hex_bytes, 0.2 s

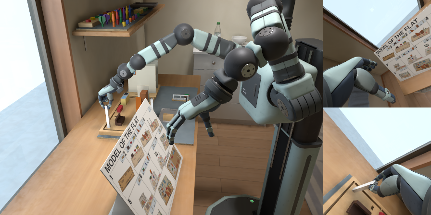R -260 556 1096, -2 100 1, -99 -2 16, 1, tips 14 30 104, 13 50 105, 5 37 55, -8 35 49. L 67 353 541, 0 100 0, 99 0 11, 81, tips 13 10 103, 18 -89 104, 3 -89 105, -11 -90 102. Base. Camera 1458, -1 46 89, 100 1 0

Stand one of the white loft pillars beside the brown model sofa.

7FE80380C800800800FFF800800800800800800800800800800800800800800800800800800000800800800800800800800800800800800800800800800
